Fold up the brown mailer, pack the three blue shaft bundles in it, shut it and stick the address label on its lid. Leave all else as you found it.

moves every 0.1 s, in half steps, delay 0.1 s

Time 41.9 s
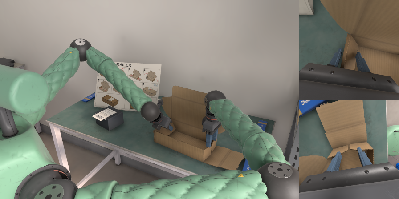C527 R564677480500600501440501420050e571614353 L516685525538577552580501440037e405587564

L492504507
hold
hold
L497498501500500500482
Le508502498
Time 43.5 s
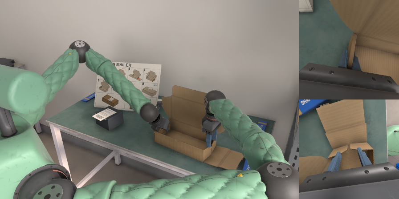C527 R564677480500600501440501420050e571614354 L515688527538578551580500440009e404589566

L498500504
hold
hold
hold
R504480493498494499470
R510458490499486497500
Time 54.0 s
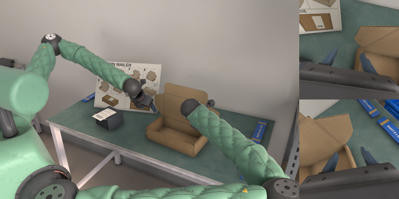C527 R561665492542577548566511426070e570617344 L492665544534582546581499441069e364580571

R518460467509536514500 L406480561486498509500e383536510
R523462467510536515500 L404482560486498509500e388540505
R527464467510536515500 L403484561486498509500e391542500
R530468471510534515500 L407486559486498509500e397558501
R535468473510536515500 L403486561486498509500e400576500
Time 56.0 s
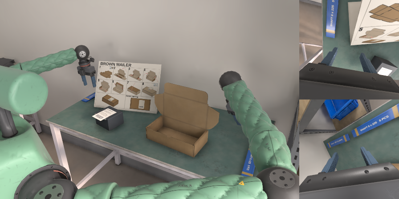C527 R601649488541589520439543433070e571616351 L398658612507600500584494447069e281626559

R540512526510536515500 L455520596e521478511
R539512528510534515500 L478526600e537466520
R539514525510534515500 L499530599
R538518527510536515500 L523542592
R538516527509536512500 L541550579
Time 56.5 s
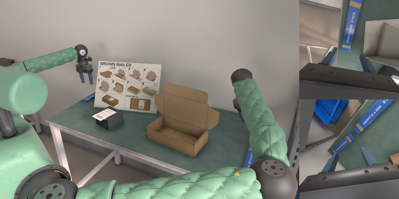C527 R611653496534593516416537460070e571619363 L389665637505600496585494447069e286622562

R537516529511536513500 L536560551
R535518528511534513500 L517564518e535508519
R532518529511536513500 L502546501e518516512
R532516529511536513500
R534520530510536515500
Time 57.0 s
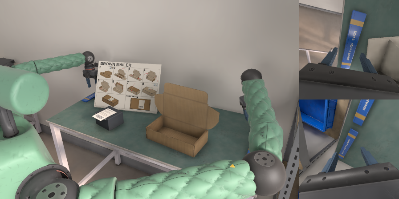C527 R621658504527595514404528492070e570622375 L394680649505600497585494447069e295621567

R535524528510534515500
R534524530511534513500 L502496496
R530524528511534513500
R530526528510536515500
R530526528510536515500
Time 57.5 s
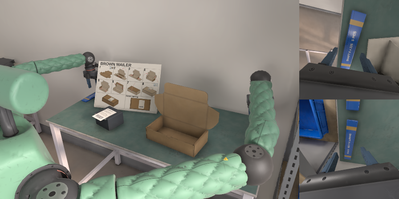C527 R629665512519597516404515524070e568627387 L394680649505600497585494447069e295621567

R529528527511536513500
R524534522509534512500
R516548513507522508500
R506558506504510505500
R501544498
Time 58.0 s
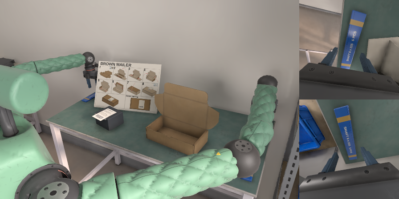C527 R636674519512598519414501551070e565632399 L394680649505600497585494447069e295621567

hold
R499496497501500498500
L499496497
hold
hold
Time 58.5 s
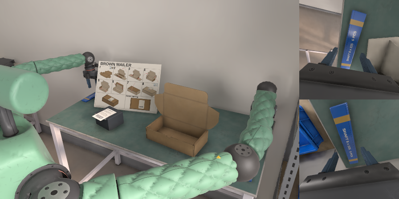C527 R636680519512597519415500552070e565635399 L394680649505600497585494447069e295621567

R500498496
R500498496 L500494496
hold
hold
hold
R498524499 L501522498
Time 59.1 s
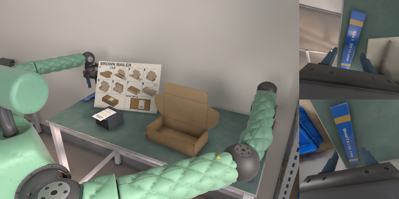C527 R636680519512597519415500552070e565635398 L394680649505600497585494447069e295621567

R497548501 L503548499
R498556499 L501556498
R498540499 L501540498
R497524496 L500524496
R497512496 L500510496e518508510
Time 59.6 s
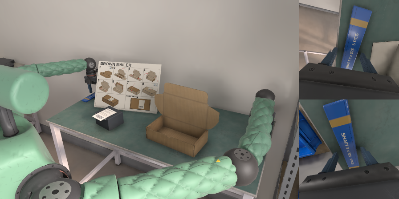C527 R636691520512597519415500552070e565640399 L395691649505600497585494447069e296623567

R498504495 L497502496e518506510
Le518506510
R499498497
R499498497500500500460 L501496498500500500460
R499498497500500500460 L502496496500500500460
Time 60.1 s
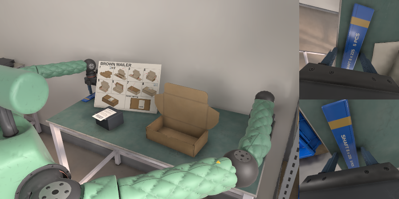C527 R636692519512597519415500552070e565641398 L395692649505600497585494447069e296625568

R499496497500500500460 L500496496500500500460
R499496497500500500460 L499496497500500500460
R499496497500500500490 L498496499500500500490
R499496497500500500490 L499496497500500500490
R499496497500500500490 L499496497500500500490
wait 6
R497496496 L497496496
